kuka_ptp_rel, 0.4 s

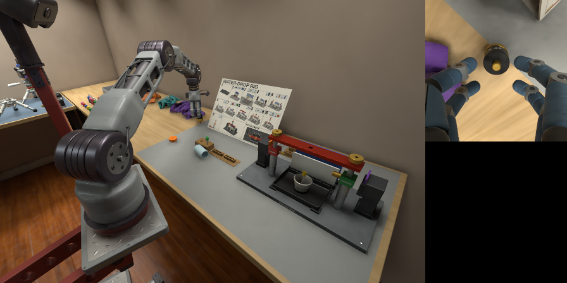R joints -45 61 54 0 64 167, 829 531 829, 0 0 -100, -53 -85 -1, 47, tips 18 -32 146, 18 31 146, -18 31 146, -18 -31 147. Torso joints 353. Base. Camera 355 -488 1291, 42 75 -52, 85 -52 -6

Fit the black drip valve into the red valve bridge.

PTP_REL {A1 0.02, A2 0.35, A3 0.06, A4 0.00, A5 -0.40, A6 -0.02}
GRIP(16.1)
SET_thumb({thumb_x 0.0, thumb_y 14.2, thumb_z 0.0})
SET_index({index_x 0.0, index_y -14.6, index_z 0.0})
SET_middle({middle_x 0.0, middle_y -13.6, middle_z 0.0})
SET_ring({ring_x 0.0, ring_y 14.0, ring_z 0.0})
